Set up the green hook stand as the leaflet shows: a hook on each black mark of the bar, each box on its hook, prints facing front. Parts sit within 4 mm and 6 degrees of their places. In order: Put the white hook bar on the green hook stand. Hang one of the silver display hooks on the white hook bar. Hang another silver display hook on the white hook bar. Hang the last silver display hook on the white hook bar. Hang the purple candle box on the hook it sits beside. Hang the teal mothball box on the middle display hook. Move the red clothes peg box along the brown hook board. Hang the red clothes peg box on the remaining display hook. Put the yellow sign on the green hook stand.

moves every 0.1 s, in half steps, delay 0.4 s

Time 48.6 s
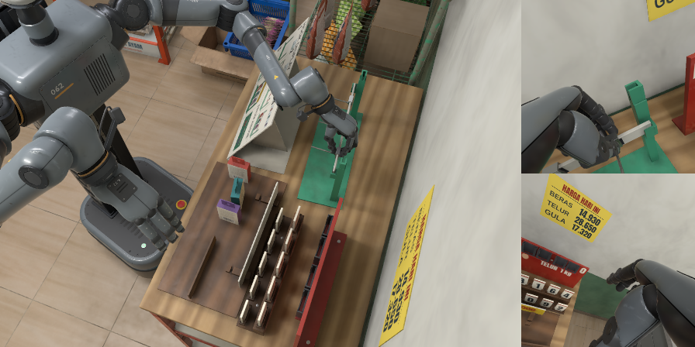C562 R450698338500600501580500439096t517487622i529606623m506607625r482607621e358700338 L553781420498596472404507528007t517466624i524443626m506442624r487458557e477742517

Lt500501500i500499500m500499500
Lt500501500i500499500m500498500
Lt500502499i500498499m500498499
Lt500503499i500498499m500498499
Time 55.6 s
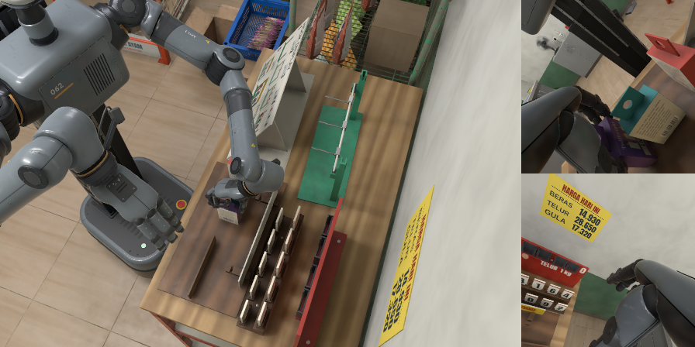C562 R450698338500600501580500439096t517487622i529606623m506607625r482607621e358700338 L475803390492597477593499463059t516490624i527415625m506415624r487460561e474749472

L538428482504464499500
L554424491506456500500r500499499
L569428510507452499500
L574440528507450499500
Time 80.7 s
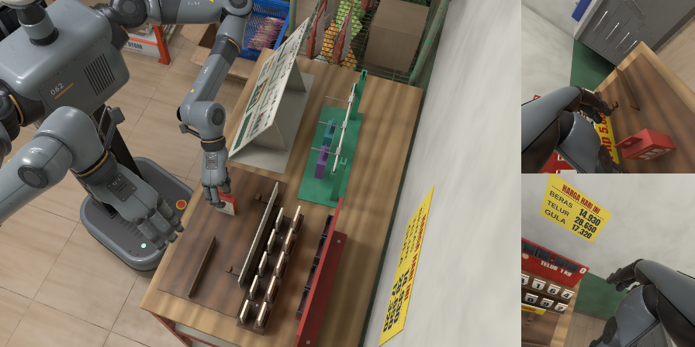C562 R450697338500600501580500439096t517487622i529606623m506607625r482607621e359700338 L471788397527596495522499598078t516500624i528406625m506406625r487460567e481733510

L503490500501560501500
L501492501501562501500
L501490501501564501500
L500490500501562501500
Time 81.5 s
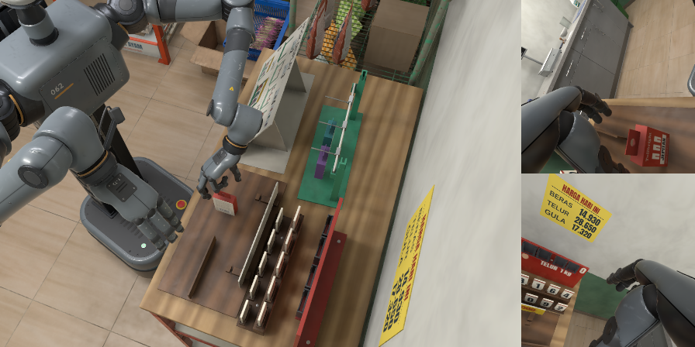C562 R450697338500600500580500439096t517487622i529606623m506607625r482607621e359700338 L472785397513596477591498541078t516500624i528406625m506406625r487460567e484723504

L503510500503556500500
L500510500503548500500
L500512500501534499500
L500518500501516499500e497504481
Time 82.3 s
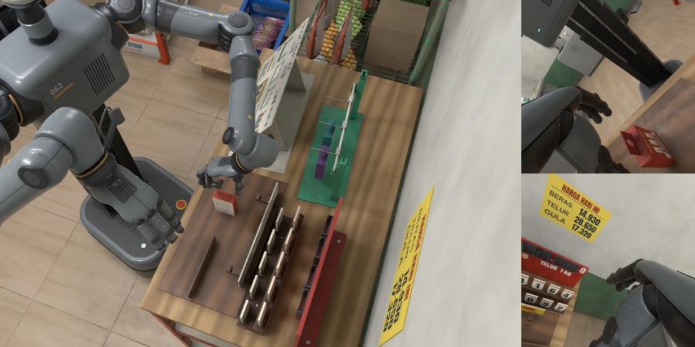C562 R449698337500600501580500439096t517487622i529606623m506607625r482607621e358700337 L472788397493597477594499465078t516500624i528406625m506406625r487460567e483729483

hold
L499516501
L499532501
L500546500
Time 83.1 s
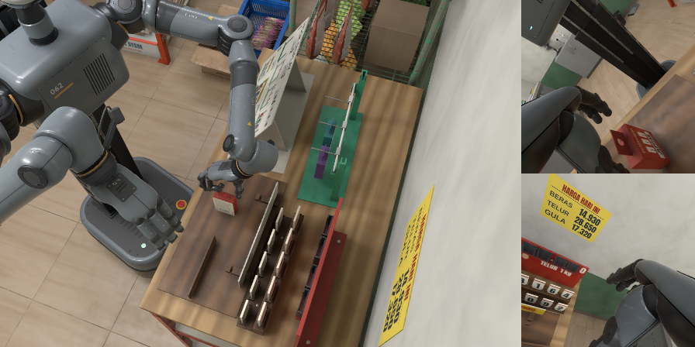C562 R450697338500600501580500439096t517487622i529606623m506607625r482607621e358700337 L472795398493597477593499465078t516500624i528406625m506406625r487460567e482732482

L500512500t500488500i499512500m500512500
L500506500t500489500i499511500m500512500
Lt500498500i500501500m500501500
Lt501494500i500502500m500500499r500500498
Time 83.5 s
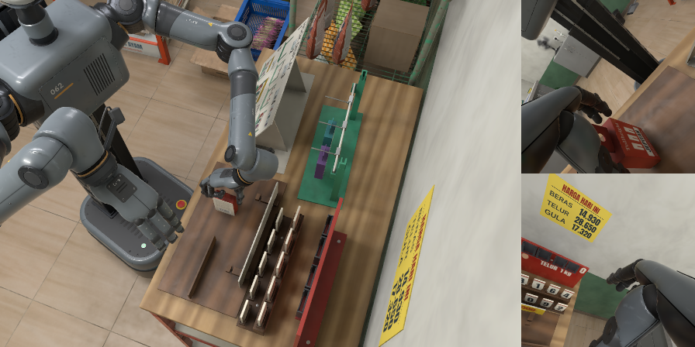C562 R450698338500600501580500439096t517487622i529606623m506607625r482607621e358700337 L472803397492597477593499464076t517499624i528408625m506407625r487460567e481736481

Lt501488500i500504500m500502499r500500497
Lt501487500m500504499
Lt501486499i499508499m500507499r500500497
Li499508500r500500497
hold
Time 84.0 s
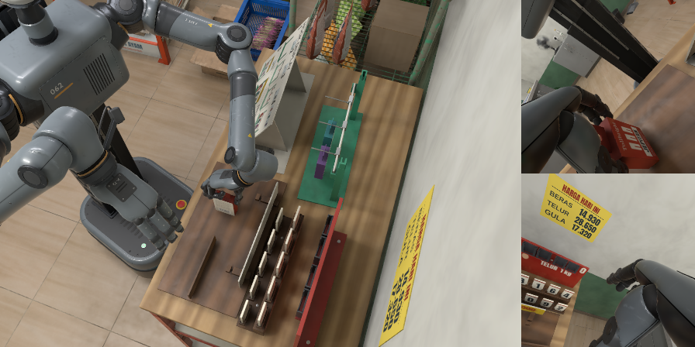C562 R449697338500600501580500439096t517487622i529606623m506607625r482607621e358700337 L472804397493597477593499464062t516493624i527415625m506415625r487460566e481737480

L500496500r500500497e503490497
L500478500
L503460500
L518452502500494500500r500499497
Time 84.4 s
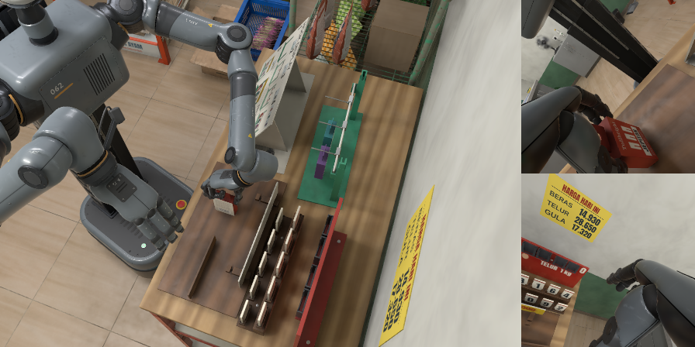C562 R450697338500600501580500439096t517487622i529606623m506607625r482607621e358700337 L472804397493597477593499464059t516491624i527416625m506416624r487460562e481737480

L539452505503488500500
L568448509503482500500
L586442511503476500500
L594434520504470499500r500498499e508462512
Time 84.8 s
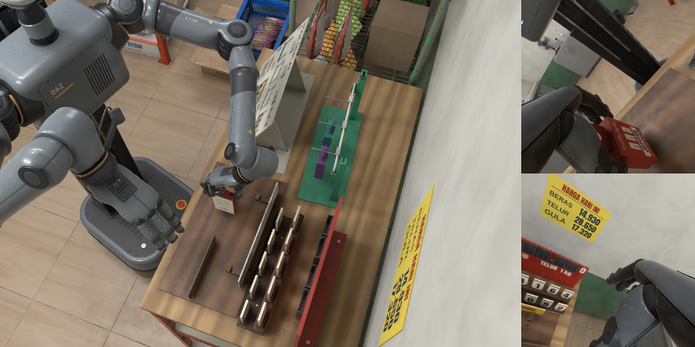C562 R450698337500600501580500439096t517487622i529606623m506607625r482607621e358700338 L472798397493597477594499465059t516491624i527416625m506416624r487460560e482734481

L592426527504468499500e508460515
L589418533504466499500e506456522
L586414538507464499500
L583416544507462499500
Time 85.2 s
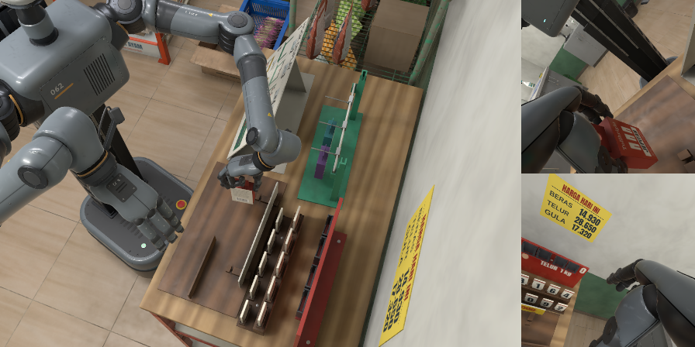C562 R450698338500600501580500439096t517487622i529606623m506607625r482607621e358700338 L488786399496598478598499480059t516491624i527416625m506416624r487459557e483729483

L580420552506460500500
L570436566504462502500
L561456579504464502500e497474557
L551482594506464500500e497478571
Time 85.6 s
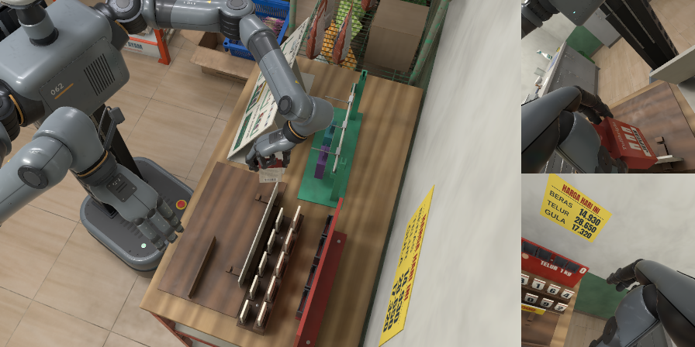C562 R450697338500600501580500439096t517487622i529606623m506607625r482607621e359700338 L507769407502598482600499507059t516491624i527416625m506416624r486457556e484720487

L540498607507464502500
L534510615506462503500
L534514615506462503500
L534516618506462503500
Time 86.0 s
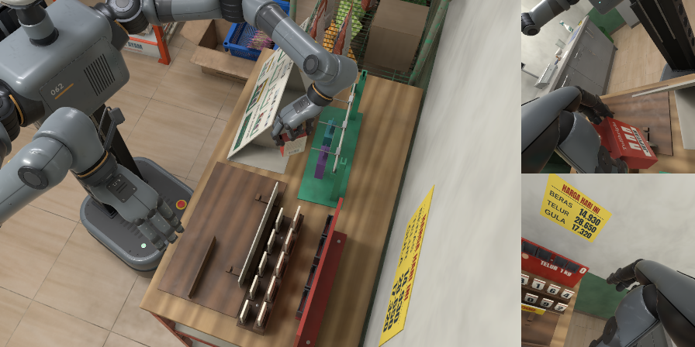C562 R450698337500600501580500439096t517487622i529606623m506607625r482607621e359700338 L524757425507599487592499538059t516491624i527416625m506416624r486457556e484712500

L537518618504462504500e473488568
L536528614503464503500e472486558
L533542602503468503500
L529564576504470504500
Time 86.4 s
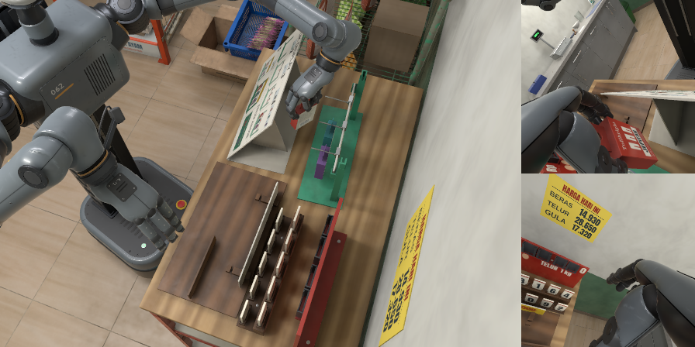C562 R450697338500600501580500439096t517487622i529606623m506607625r482607621e359700338 L531760450507599493578499563059t516491624i527416625m506416624r486457556e480711519

L523582549504472504500
L516594523503476503500
L511592503503478500500
L512568495503484500500
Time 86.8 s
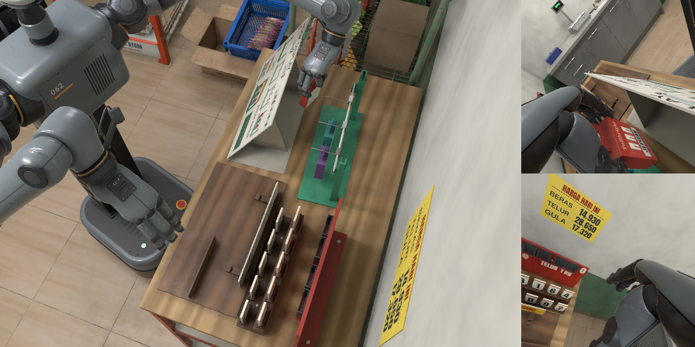C562 R449697338500600501580500439096t517487622i529606623m506607625r482607621e359700338 L538767471506600496562500579059t516491624i527416625m506416624r486457556e476710528

L513542494500490500500
L509518495
hold
hold
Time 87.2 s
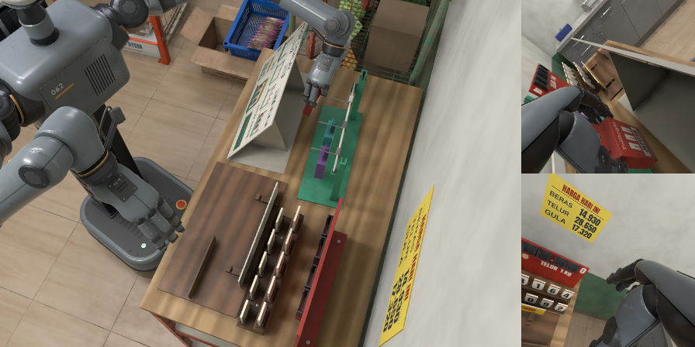C562 R450698338500600501580500439096t517487622i529606623m506607625r482607621e359700338 L541787475504600499547499589059t516491624i527416625m506416624r486457556e476716529

hold
hold
L513498499500500503500
L524498497
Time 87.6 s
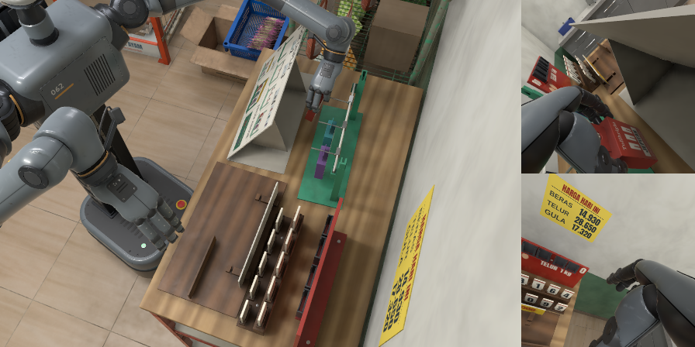C562 R450698338500600501580500439096t517487622i529606623m506607625r482607621e359700338 L543790474504600499544499590059t516491624i527416625m506416624r486457556e477719527

L526500493496496496500
L524502491493490490500
L524502494494486484500e495492515
L523500493492484483500e494486517
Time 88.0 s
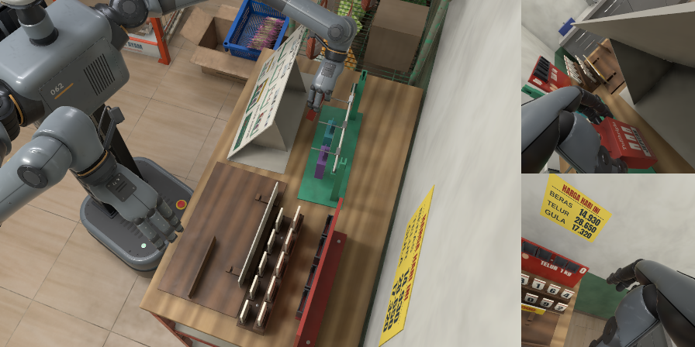C562 R449697338500600501580500439096t517487622i529606623m506607625r482607621e359700338 L545790474503600499544500590059t516491624i527416625m506416624r486457556e477719526

L522502494492484483500e491488519
L523504493494486484500e492496515
L522506491496492490500
L519508494499496493500
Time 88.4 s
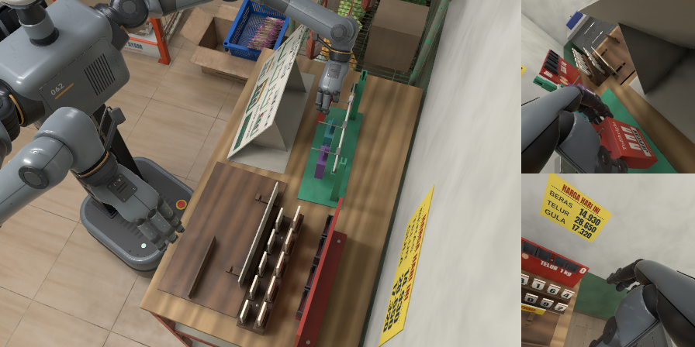C562 R450697338500600501580500439096t517487622i529606623m506607625r482607621e359700338 L551791472512599495537500593059t516491624i527416625m506416624r486457556e478720524

L511506498
hold
hold
hold
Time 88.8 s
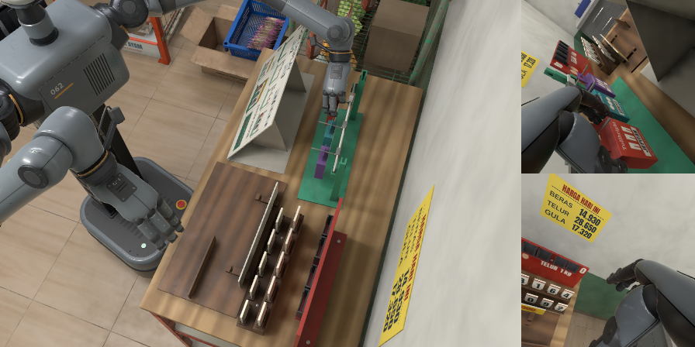C562 R450697338500600501580500439096t517487622i529606623m506607625r482607621e358700338 L556792470521597492529501596059t516491624i527416625m506416624r486457556e477719527

L500500500500498500500
Lt502490500i500506500m500504500
Lt501497500i500502500m500501500
Lt500501500i500499500m500499500
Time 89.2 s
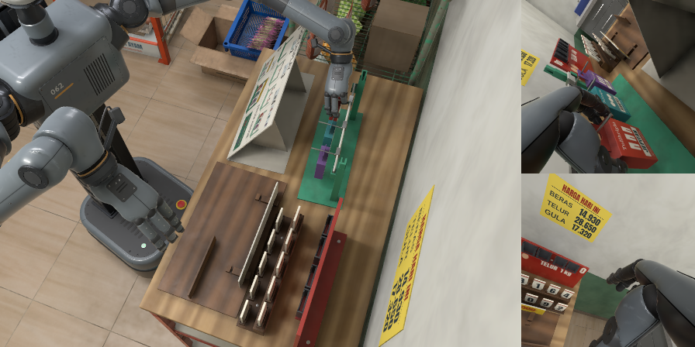C562 R450697338500600501580500439096t517487622i529606623m506607625r482607621e358700338 L557792470523597493529501596059t516491624i527416625m506416624r486457556e477720526

Lt499501500i500499500m500499500
Lt499501500i500498500m500498500
Lt500502500i500498500m500497500
Lt500506500i501494500m500494500r500501502
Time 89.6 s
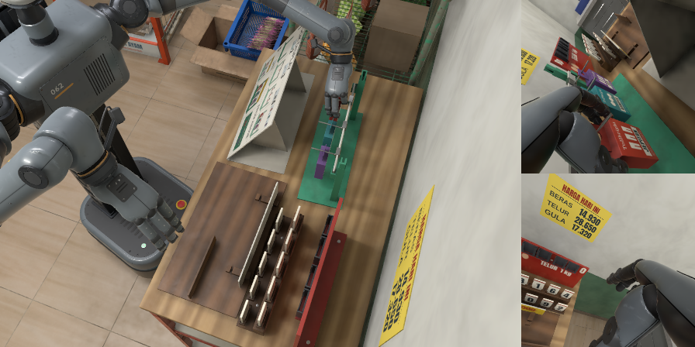C562 R450698338500600501580500439096t517487622i529606623m506607625r482607621e358700338 L557792470523597493528501596060t517492624i527415625m506415625r486457556e477720526

Lt500505500i500495500m500495500r500501505
Lm500497500r500501505
Lr500501505
Lt501500500r500501505
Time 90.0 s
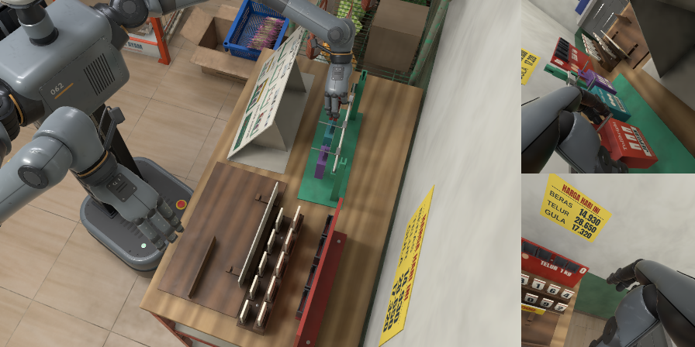C562 R450697338500600501580500439096t517487622i529606623m506607625r482607621e358700338 L557792470523597493528501596067t516495624i527412625m506411625r486457557e477720526

Lr500501504
Lr500501503
Lr500501502
hold
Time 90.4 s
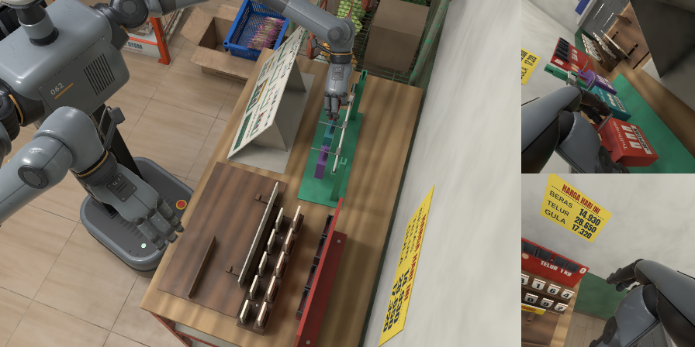C562 R450697338500600501580500439096t517487622i529606623m506607625r482607621e358700338 L557792470523597493528501596074t516498624i528409625m506408625r487459563e477720526

hold
L496478501
L493454501t500497500i500502500m500503500
L489440499499498501500t500492500i499507500m500508500
L483438491499494501500t500488500i499511500m500512500
L473438468497486503500t500488500i499511500m500512500
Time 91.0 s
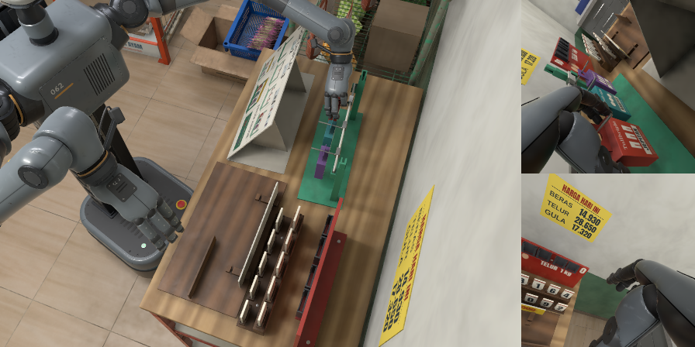C562 R450697338500600501580500439096t517487622i529606623m506607625r482607621e358700338 L557792470523597493528501596074t517498624i528409625m506408625r487460566e477720526

L463442444496480504500t500489500i499511500m500512500
L451446423495472507500t500490500i499512500m500512500
L444448408494466505500t500491500i499512500m500512500
L440458401491464505500t500491500i499506500m500505500
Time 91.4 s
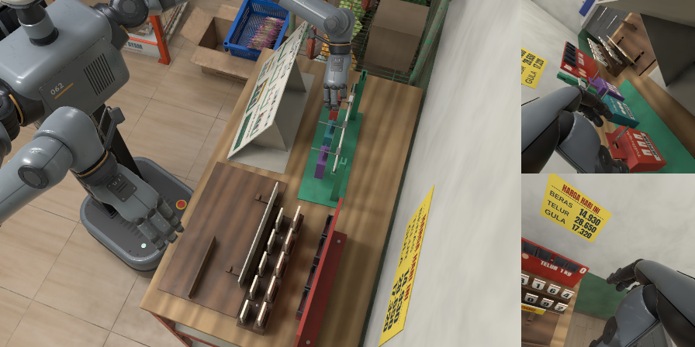C562 R450697338500600501580500439096t517487622i529606623m506607625r482607621e358700338 L554779469522597493525501597056t517490624i527417625m506418625r487460566e474713532

L440470398491462505500t500491500i499507500m500505500e496476498
L441480399490460507500t500498499i500504499m500502499e502486493
L441486399488460505500t500499500i500503500m500502500
L437496401488460505500t500500499i500502500
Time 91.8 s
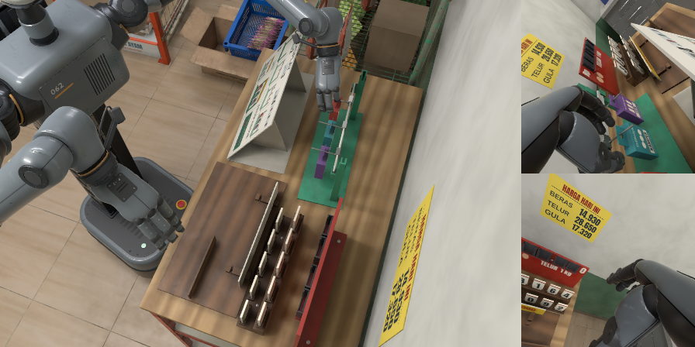C562 R450698338500600501580501439096t517487622i529606623m506607625r482607621e359700338 L543768451520598494502506600030t517478624i526431625m506432625r487460566e470706536

L437498401489460502500t500501500i500500501
L440504401489460502500t500499500i500501500
L438512397487458501500t500495499i500503499m500503499r500500499
L440524395486456499500t500498500i500500499m500501500r500500501
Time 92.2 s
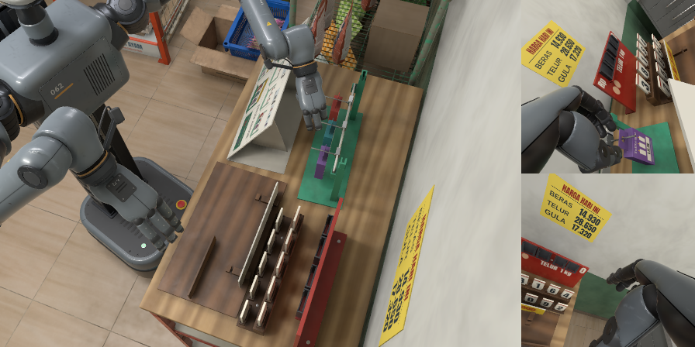C562 R450697338500600501580500439096t517487622i529606623m506607625r482607621e359700338 L530764430519598493473512596022t517473623i525435625m506435624r487460566e472706533

L440536398487456498500t500498499i500501499m500502499r500499500
L444550405487458498500t500495499i500502499m500503499r500499498e526576395
L448566413489460497500t501490498i500505499m500505498r500500497e514578387
L451580420490462495500t501491498r500500497e500582387
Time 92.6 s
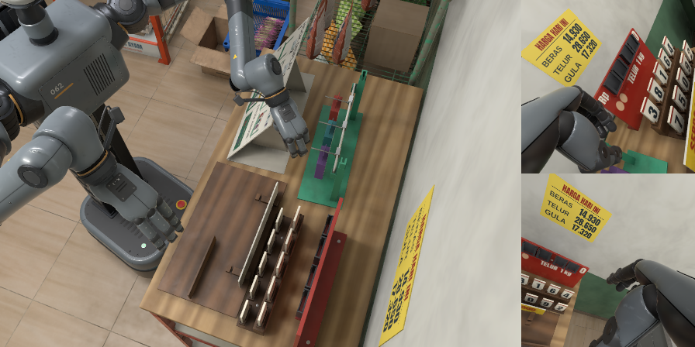C562 R449697338500600500580500439096t517487622i529606623m506607625r482607621e359700338 L518765410519598491450518584020t517472623i525437625m506435625r487460566e478713525

L454590426490464495500t500504502i500497501m500497501r500501500e487578390
L461588436492468497500r500500503
L466580447494474497500t499508502
L478566466497482497500
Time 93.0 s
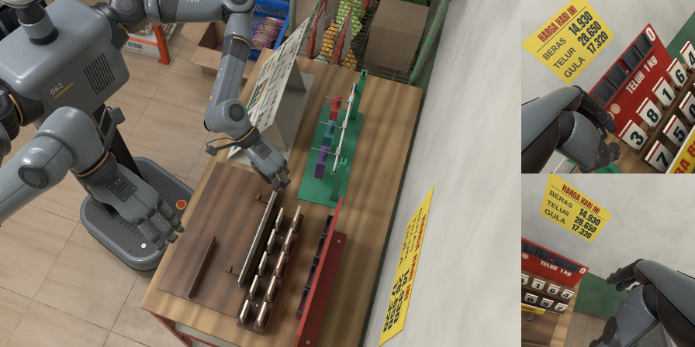C562 R450697338500600500580500439096t517487622i529606623m506607625r482607621e358700337 L505775389524596488427526563011t517466622i525439624m506439623r487459565e483729503

L489552485497490497500i500499500
L497532497
hold
L501502501
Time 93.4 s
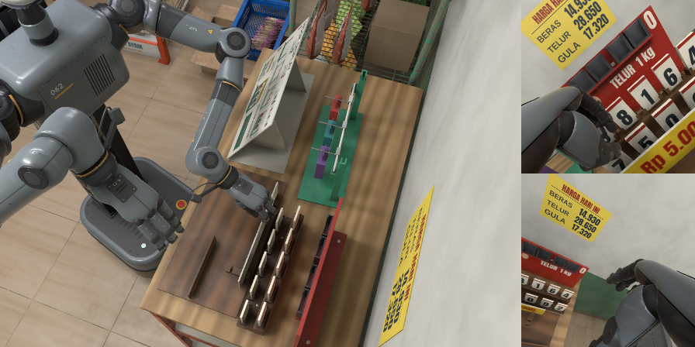C562 R450698337500600501580500439096t517487622i529606623m506607625r482607621e358700338 L496793375529595489415531543016t517469624i525437624m506437624r487460566e479744481

hold
hold
L503510500
L503526500e497504497
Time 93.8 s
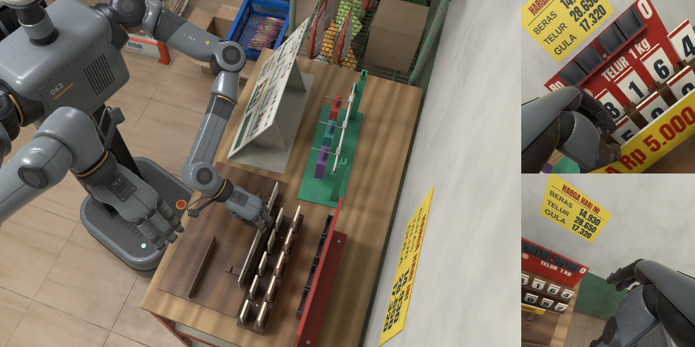C562 R450697338500600501580500439096t517487622i529606623m506607625r482607621e358700338 L495800373531594489414533539018t517470623i525436624m506436624r487459567e476749477

L503536500
L503534500
L500528500t500496500i500504500m500504500
L500516500
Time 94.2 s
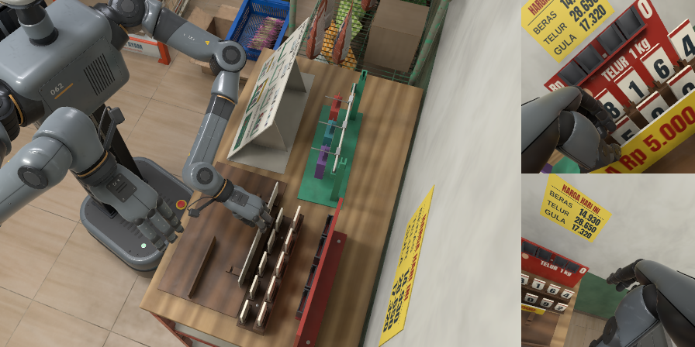C562 R449697338500600501580500439096t517487622i529606623m506607625r482607621e358700338 L495801373531594489414533539018t517470623i525436624m506436624r487459567e476749477

L499506501t500496500i500504500m500504500
Lt500496500i500505500m500504500
L500500500m500504500
Lt500496500i500505500m500504500
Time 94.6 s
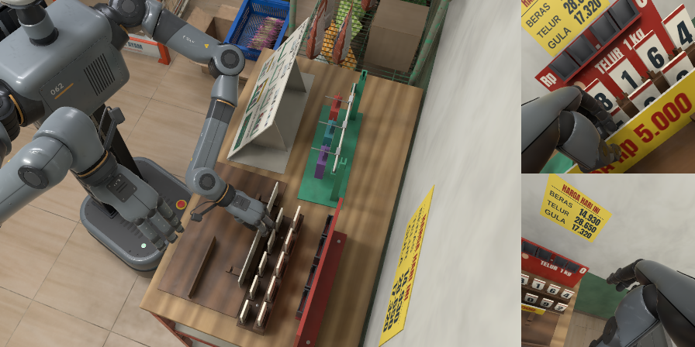C562 R450698338500600501580500439096t517487622i529606623m506607625r482607621e358700338 L496808373531594489414533539015t517469623i525438625m506438624r487459567e474752476

Lt500496500i500505500m500505500
Lt500496500i500505500m500505500
Lt500499500i500502500m500501500
Lt502484494i499508496m500506496r500500498
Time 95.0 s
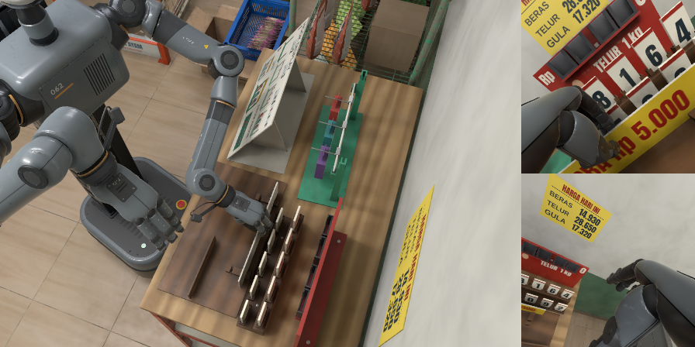C562 R450697338500600501580500439096t517487622i529606623m506607625r482607621e358700338 L496809373531594489414533539006t517465623i524442625m506442624r487459567e474752477

L500500500t504471486i499514493m500511492r500500497
L500484500t505465481i499518491m500515491
L500460500t505467482r500500497
L507436507499500501500i498519491m500516491r500500497e516472512
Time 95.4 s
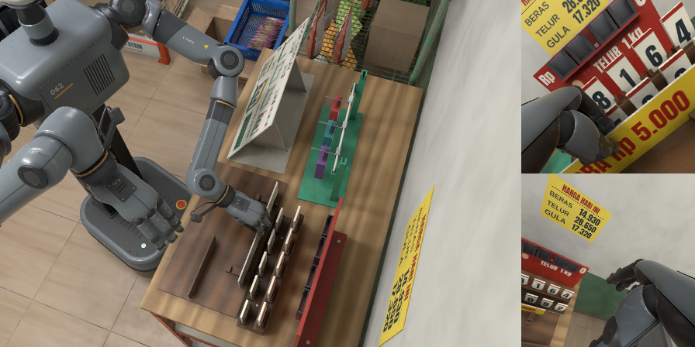C562 R449697338500600501580500439096t517487622i529606623m506607625r482607621e358700338 L496809373531594488414533539002t517464624i524445625m506446625r487459567e474752476

L513420515500500503500t505468483e523460520
L523404522501498501500r500500497e524454527
L526392525503498503500e523452531
L528382528e523444531
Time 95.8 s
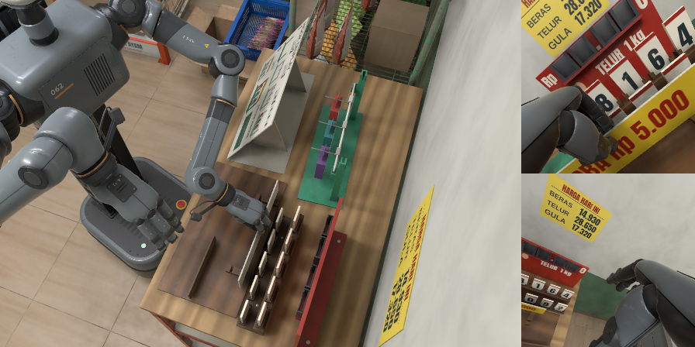C562 R450698337500600501580500439096t517487622i529606623m506607625r482607621e358700338 L496803373531594488414533539000t517460623i524446624m506446624r487459563e476749478

L528382531501498504500r500499497e520444531
L531384531501498504500e516446529
L534386534503498503500e511448527
L539390540504498504500e510444532
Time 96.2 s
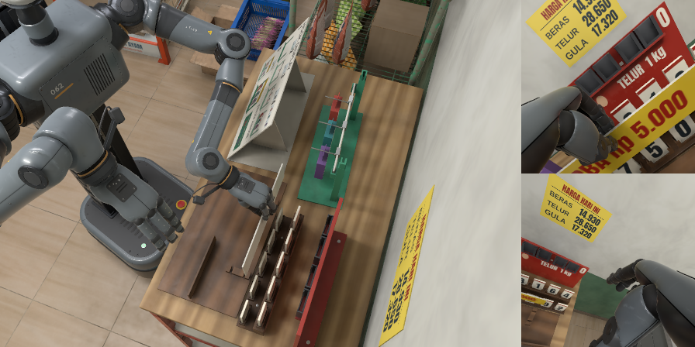C562 R450697338500600501580500439096t517487622i529606623m506607625r482607621e358700338 L500785377530595489413531538000t517460623i524446624m506446624r487459560e480741483

L546394548503498506500r500499499
L553406552501498504500
L559422559501498504500
L569442570501498504500
